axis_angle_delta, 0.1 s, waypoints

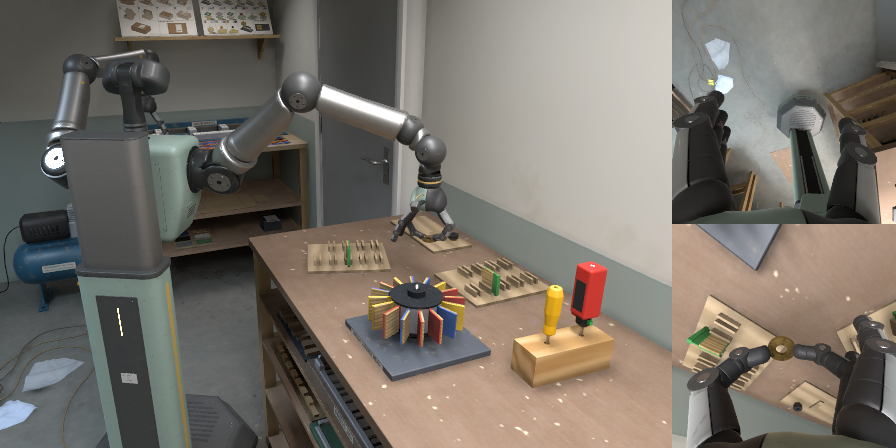R -37 -804 144, 1 -1 -100, 35 94 -1, 23, tips 0 -24 129, 23 82 143, 0 17 131, -23 82 143. L 605 235 277, 1 0 -100, 0 -100 0, 126, tips 0 76 145, 23 -74 147, 0 -74 147, -23 -74 147. Base. Camera -1366 -728 678, 93 11 -35, 12 -99 -1

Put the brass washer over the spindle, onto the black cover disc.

right position: -6.1 0.3 1.0; rotation: 0.01 0.01 -1.00 7.5; gripper: 0.9; thumb: 0.0 0.3 -0.2; index: 0.0 0.0 0.0; middle: 0.0 -0.5 -0.3; ring: 0.0 0.0 0.0
left position: 0.0 -0.1 0.1; rotation: -0.07 1.00 0.02 0.4
base: -0.1 0.0 0.0
